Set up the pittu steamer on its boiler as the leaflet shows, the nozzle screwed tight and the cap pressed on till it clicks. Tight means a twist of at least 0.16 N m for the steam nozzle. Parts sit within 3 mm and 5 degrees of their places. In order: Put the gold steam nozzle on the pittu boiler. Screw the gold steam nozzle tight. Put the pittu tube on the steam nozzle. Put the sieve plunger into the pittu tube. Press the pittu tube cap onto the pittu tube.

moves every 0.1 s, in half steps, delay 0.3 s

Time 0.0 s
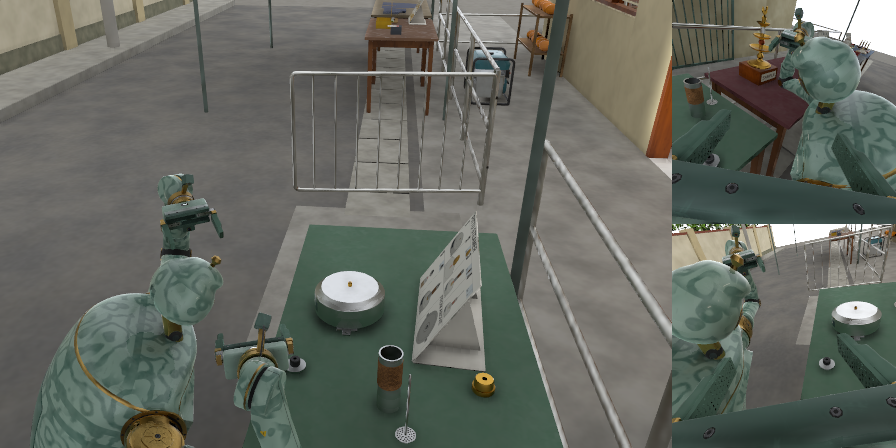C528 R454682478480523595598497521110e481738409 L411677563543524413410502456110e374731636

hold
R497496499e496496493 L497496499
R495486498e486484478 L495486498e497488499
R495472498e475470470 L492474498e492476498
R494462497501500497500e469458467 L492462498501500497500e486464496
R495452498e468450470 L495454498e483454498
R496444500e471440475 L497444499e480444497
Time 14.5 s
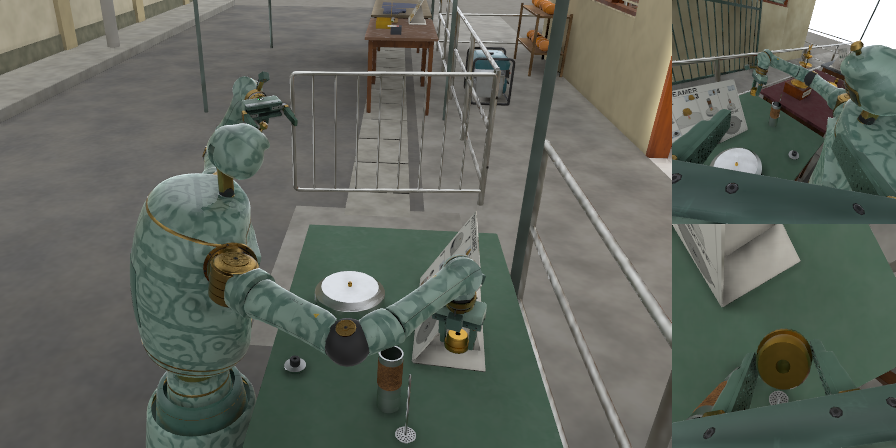C528 R566722521509598520590501456056e501684474 L453632650547524415412502452110e395681716

B483536502
B480540502
B478544502
B478546502
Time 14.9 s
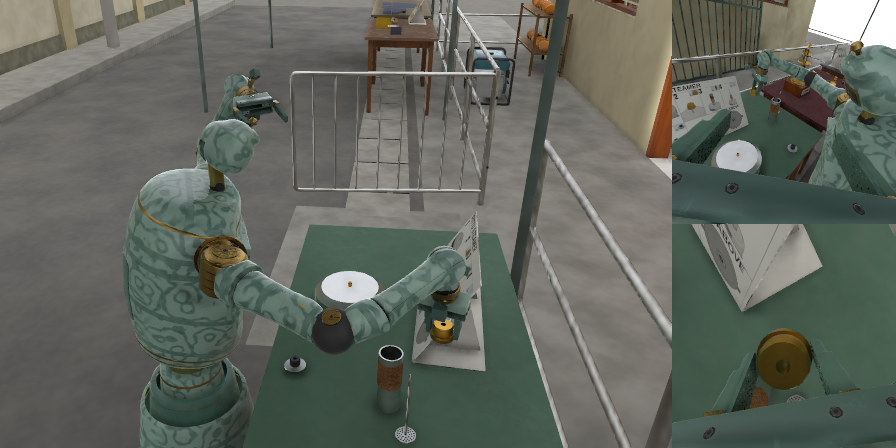C528 R559722531509598520590501456056e494684483 L445632659547524415413502452110e387680724

B477548502
B476550502
B475551503
B476549503
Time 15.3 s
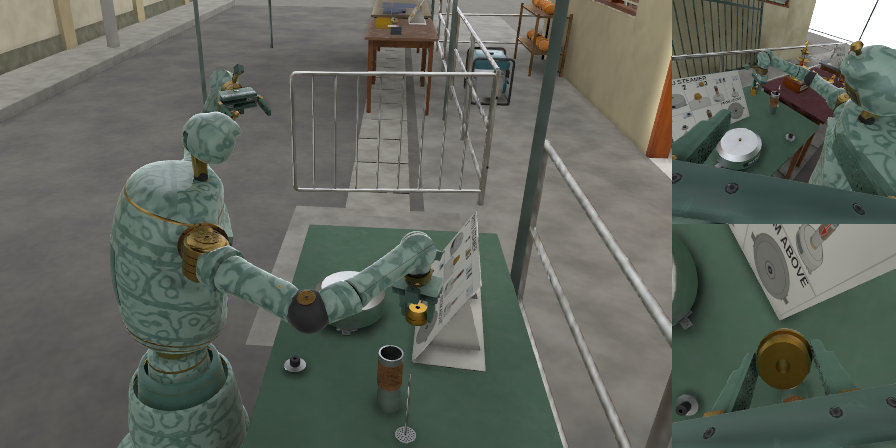C528 R545721548509598520590501456056e482684499 L431632676548524416413502451110e373680739

B477548502
B478545502
B479542502
B481539502
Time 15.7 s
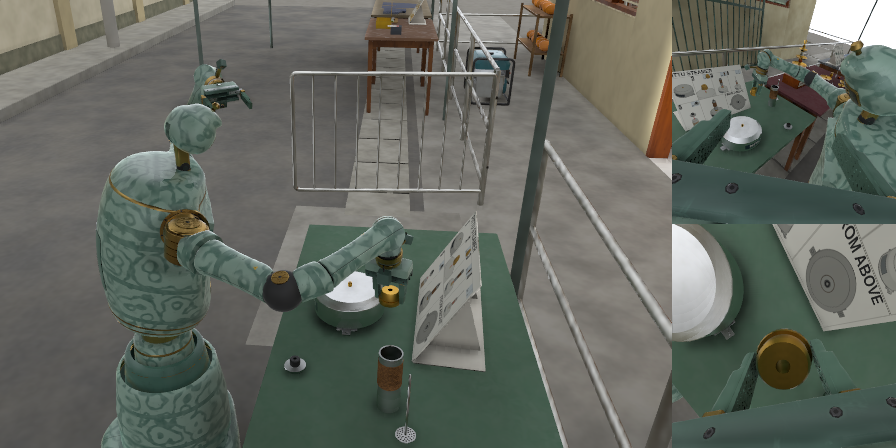C528 R530721567509598520590500457056e467684518 L414632694549524416413502450110e357681757

B483534502
B486529501
B489523501
B492516501
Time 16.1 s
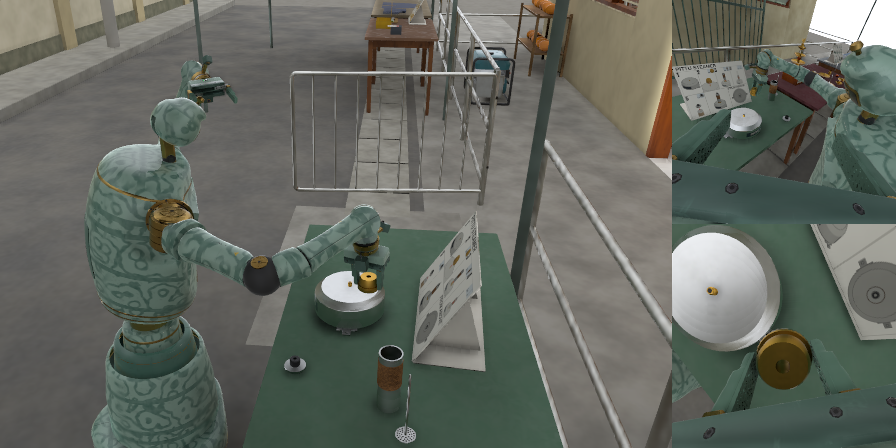C528 R517721583509598520591500458056e454684533 L401632709549524416413502450110e342681772

B495511501
hold
hold
hold
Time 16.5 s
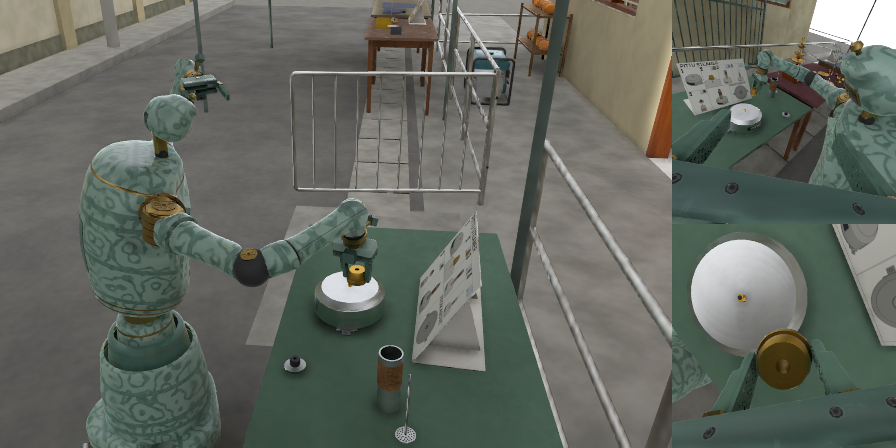C528 R511721591509598520591500458056e447684542 L394632716549524416414502450110e334681781

hold
hold
hold
hold
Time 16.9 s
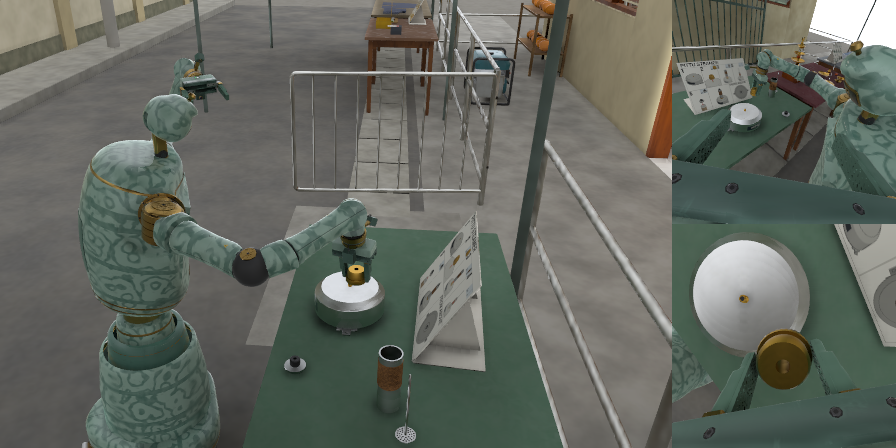C528 R510722591509598520591501458056e446684543 L394632717549524416414502450110e333681782

R498508517500496500500
R497520536500490500500
R494532560500486500500
R491536573500482500500
R488534579500482500500
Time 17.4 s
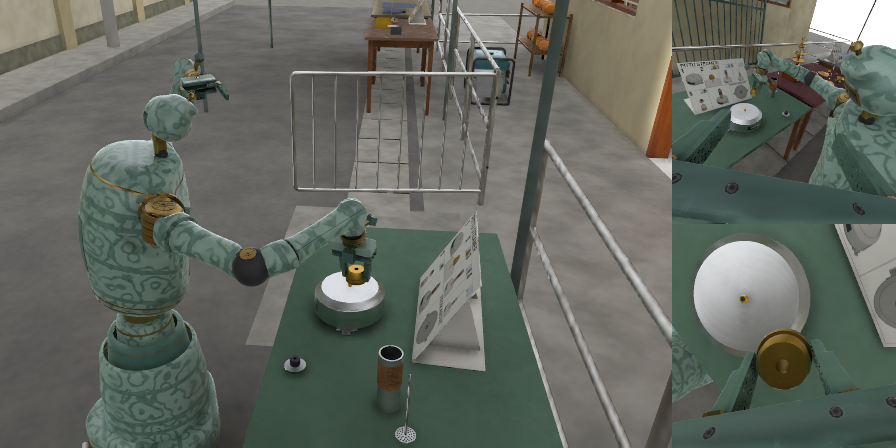C528 R510722592508598520591501459056e446684544 L394632717549524416414502450110e333681782

R485528574500482500500
R486528550502486499500
R489526526502490499500
R495516507
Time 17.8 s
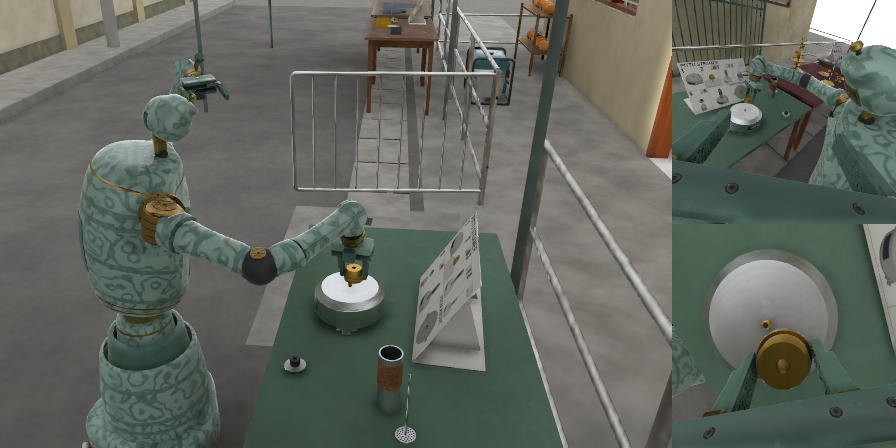C528 R509730607506598520595501470056e451688551 L394632717549524416414502450110e333681782

hold
hold
hold
R500506500
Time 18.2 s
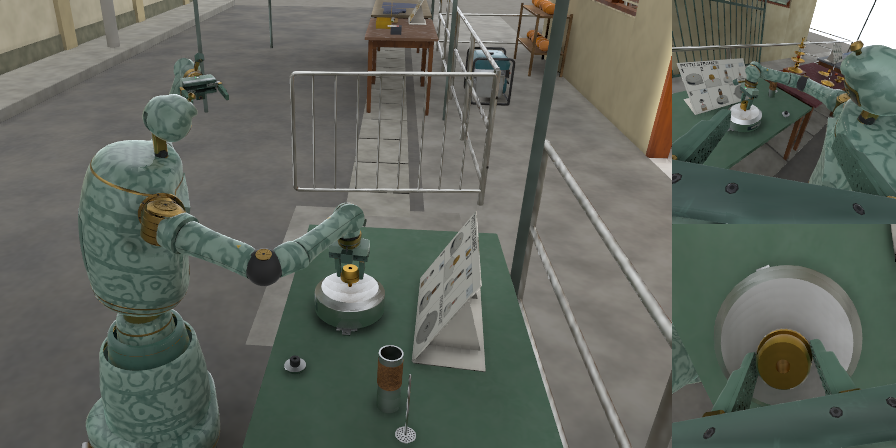C528 R507735614504598521597501477056e452691554 L394632717549524416414502450110e334681782

R500514500
R498516501
R497514499
R497514499
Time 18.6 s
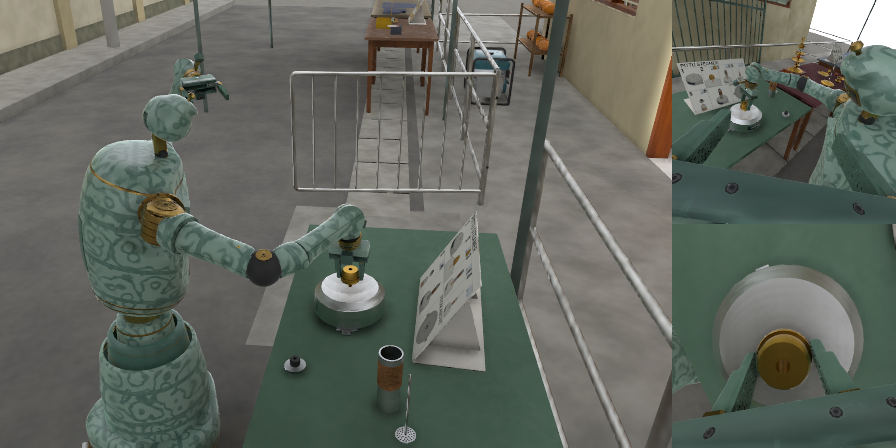C528 R507737614504598521597501477056e452692554 L394632717549524416414502450110e333681782

R500514500
R500506500
hold
hold
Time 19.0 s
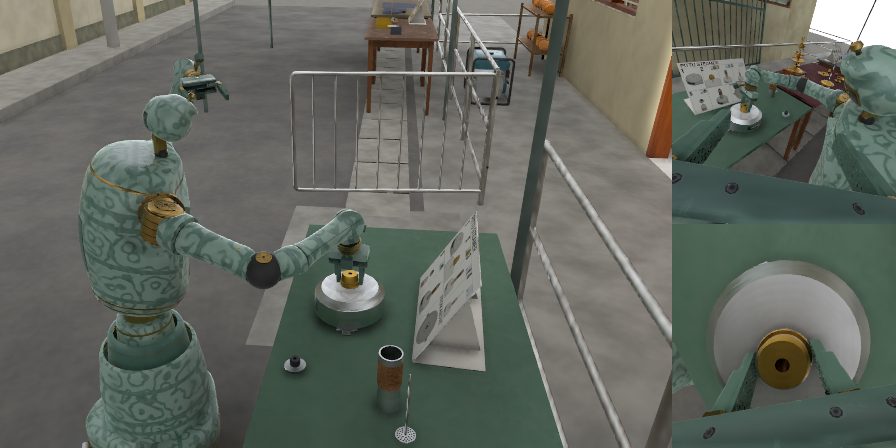C528 R507740614504598521597501477056e451693554 L394632717549524416414502450110e333681782

R498504501500500500524
hold
hold
hold
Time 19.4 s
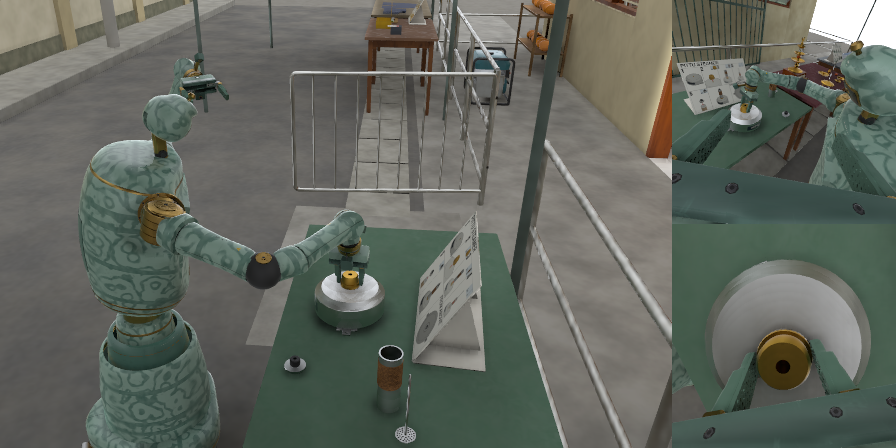C528 R507740614504598521597501477058e451694554 L394632717549524416414502450110e334681782

R499498498496500500500
R499496498490500503500
R499496498482500505500
R501498497478500505500
R501502497477500503500
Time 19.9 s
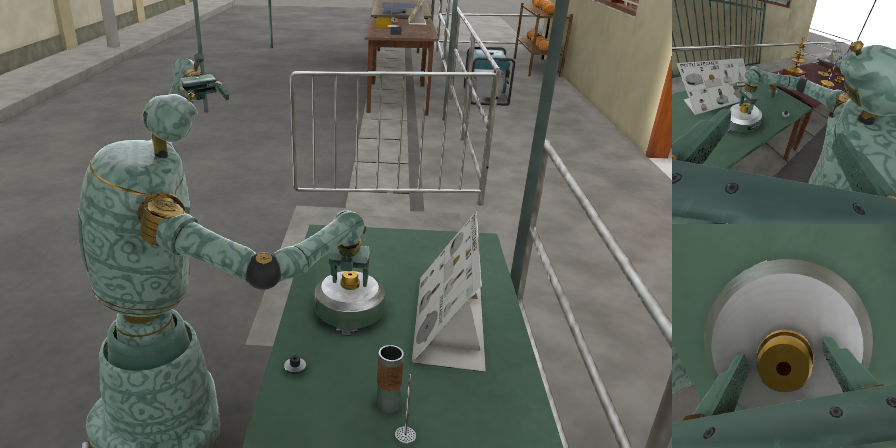C528 R507741614504598520597501477080e452694555 L394632717549524416414502450110e333681782

R498504496481500503500
R499502498488500502500
hold
hold
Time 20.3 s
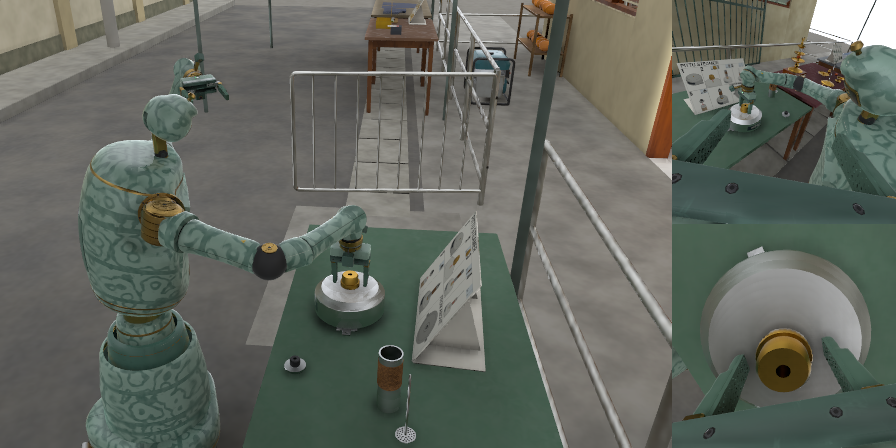C528 R507741614501600506597501477080e455690561 L394632717549524416414502450110e333681782

hold
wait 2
R497500499
hold
R498500501
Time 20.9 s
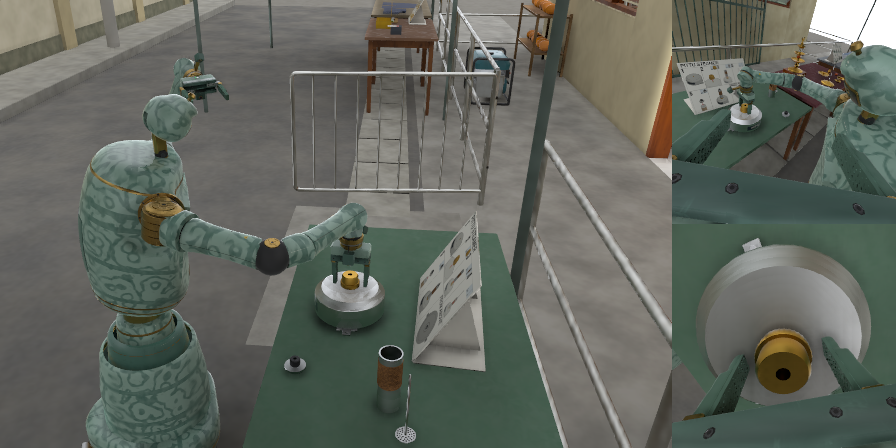C528 R507742614499600501597501477080e456689563 L394632717549524416414502450110e333681782

R498500501
hold
hold
R499496498
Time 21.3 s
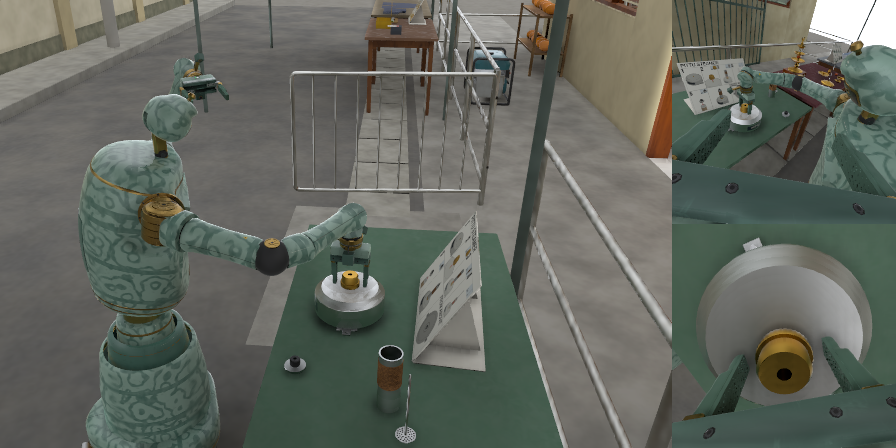C528 R507742614500600501597501477080e456689563 L394632717549524416414502450110e333681782

R499494498500500500460
R499496498500502500460
R500498500500502500460
R500498500501500502490
R500498500501506502490
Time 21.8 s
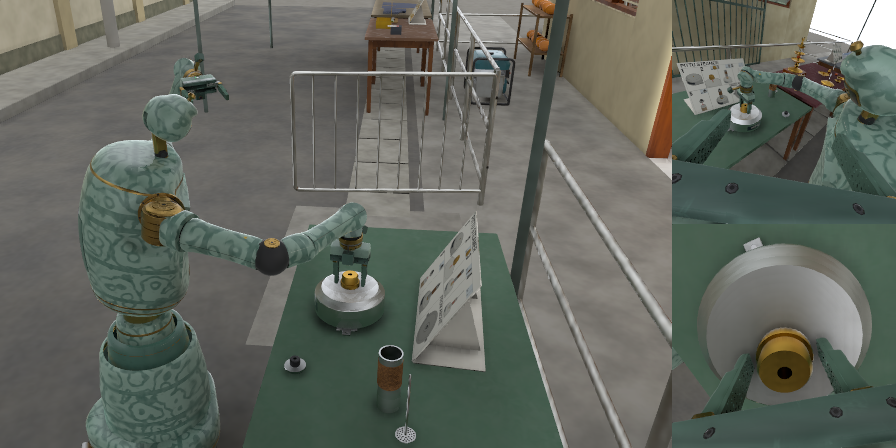C528 R507741614500600501597501477057e456689563 L394632717549524416414502450110e334681782

R500500500500544500490
R498500501500586500500
R498500501500606500500e497522504
R498500501500610500500
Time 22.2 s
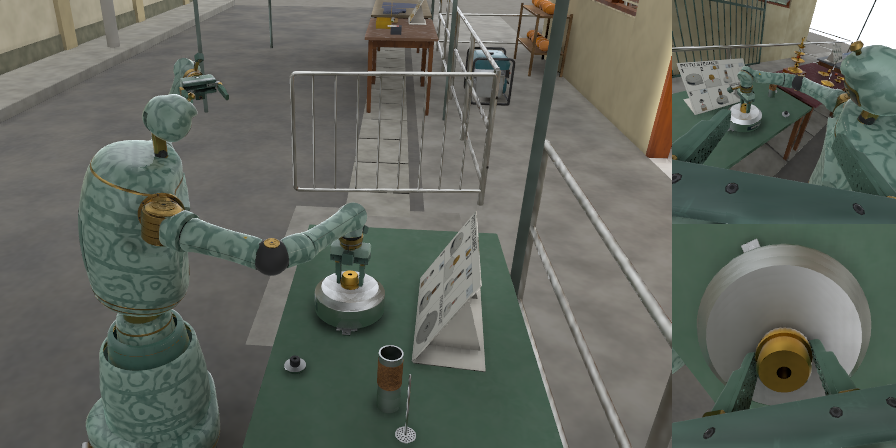C528 R507741614499600501596501471056e456689563 L394632717549524416414502450110e334681782

R498500501500608500500
R498500501500608500500e498504501
R498500501500608500500
R500500500500610500500e502496499
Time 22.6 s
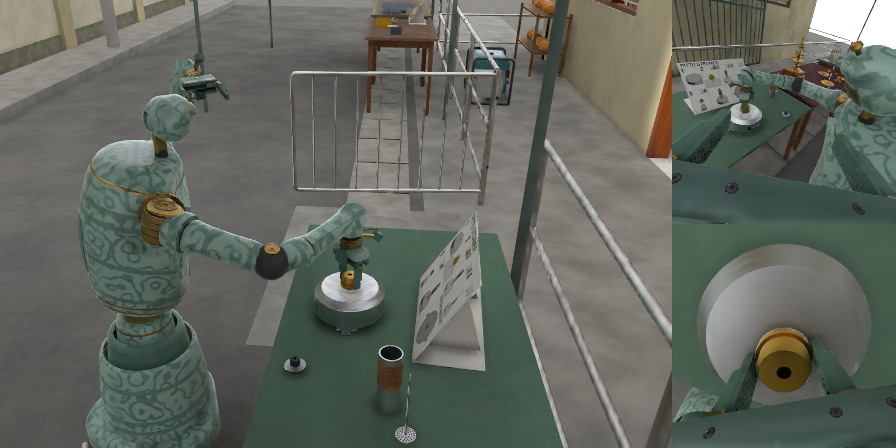C528 R507741613499600501549501413056e455693563 L394632717549524416414502450110e334681782

R500500500500610500500
R500500500500610500500e502494499
R498500501498610501500
R498500501498610501500e498502501
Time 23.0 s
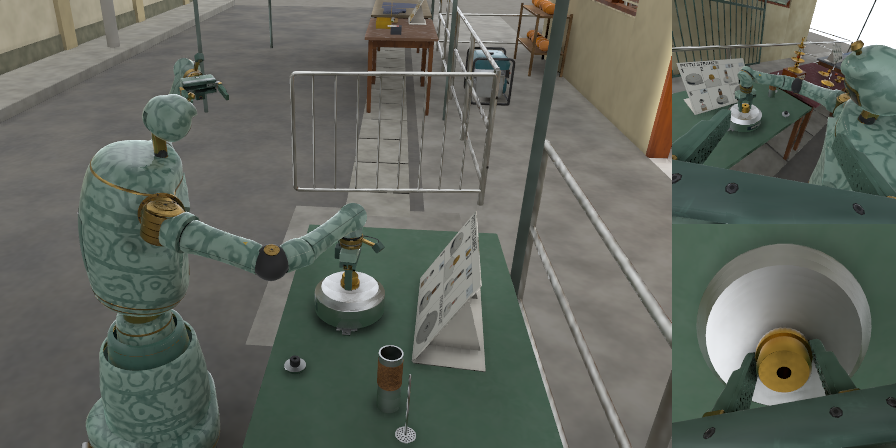C528 R507741613499600502471501404056e455693563 L394632717549524416414502450110e334681782

R498500501498610501500
R498500501498608501500e501500502
R498500501498608501500e501494502
R498500501498610501500
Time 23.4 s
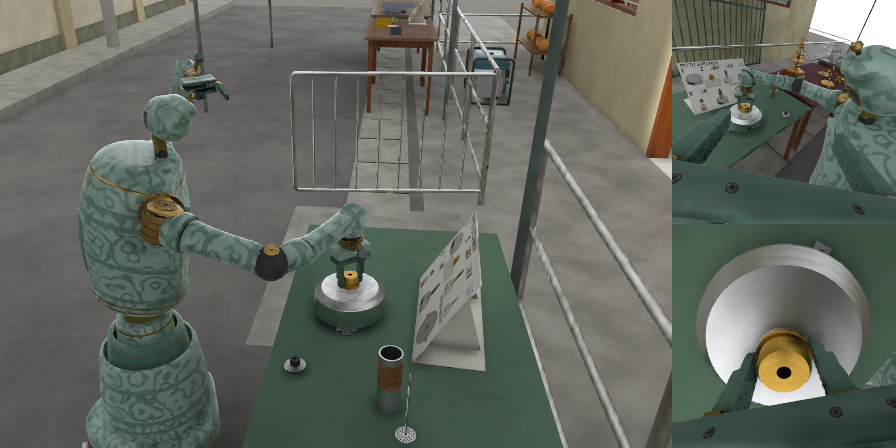C528 R507741613500600502411500455056e455693563 L394632717549524416414502450110e334681782

R498500501500610500500e501498502
R498500501500608500500
R498500501500608500500
R498498501500604500500
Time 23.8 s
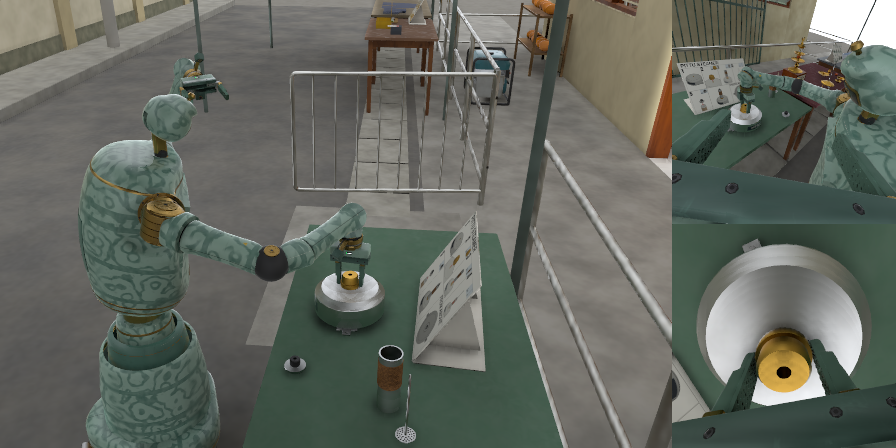C528 R507742613500600501406499534056e455694564 L394632717549524416414502450110e334680782

R498498501500566500500
hold
hold
R498498501500500500500
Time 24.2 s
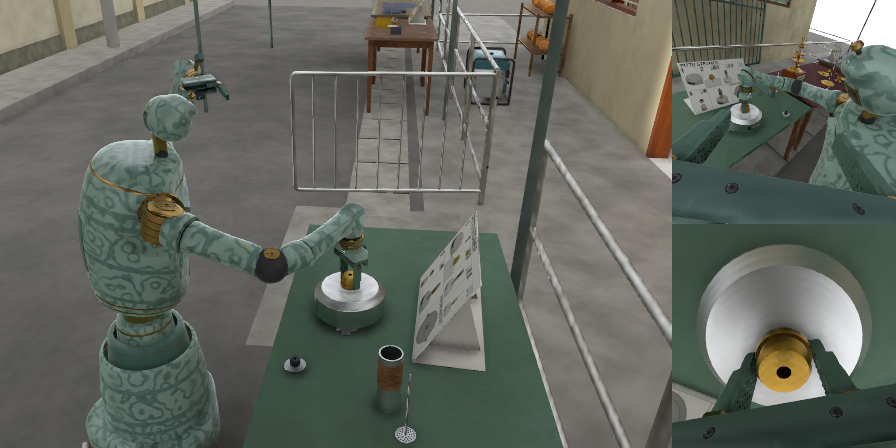C528 R507742613499600501454499589056e455696564 L394632717549524416414502450110e334681782

hold
R498498501500500500516
hold
hold
hold
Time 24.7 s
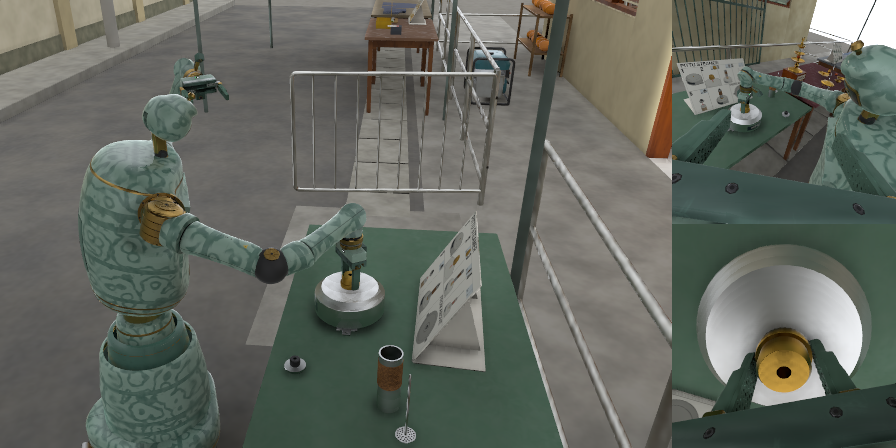C528 R507742613499600501458499591058e455696564 L394632717549524416414502450110e334681782

R499500498500492500500
R499500498500454500500
R499498498500414500500
R500498500500396500500
R500498500500394500500
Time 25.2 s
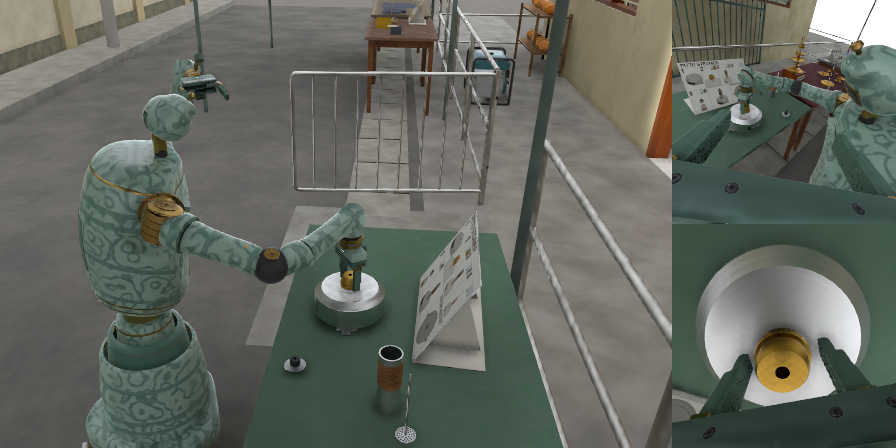C528 R507742614499600501456499590072e455696564 L394632717549524416414502450110e333681782

R499498498500392500500
R499498498501392502500
R499498498501392502500
R500500500500392500500
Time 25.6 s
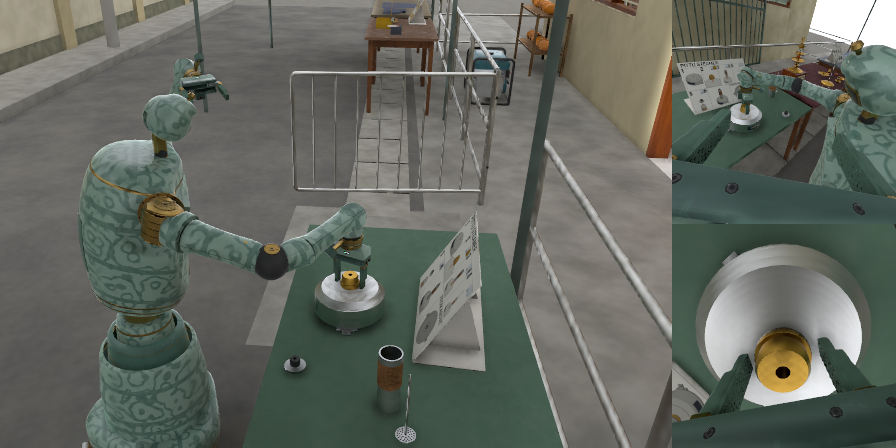C528 R507742614499600501409499541072e455692563 L394632717549524416414502450110e334681782

R500498500502392499500
R499498498502394499500
R499498498500392500500
R500500500500392500500
